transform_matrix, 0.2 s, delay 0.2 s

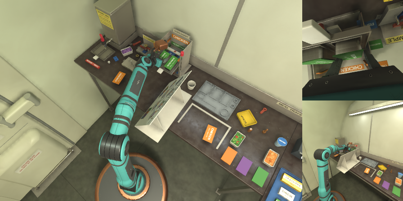R 869 137 1026, 85 -17 -49, 20 98 0, 66. Base. Camera 76 -260 2041, 39 27 -88, 46 -88 -6
matrix: -0.485 0.199 0.852 0.869 0.100 0.980 -0.172 0.137 -0.869 0.002 -0.495 1.026; gripper: 0.066
base: 0.000 0.000 0.000

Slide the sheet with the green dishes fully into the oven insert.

matrix: -0.484 0.199 0.852 0.839 0.098 0.980 -0.173 0.142 -0.869 0.000 -0.494 1.046
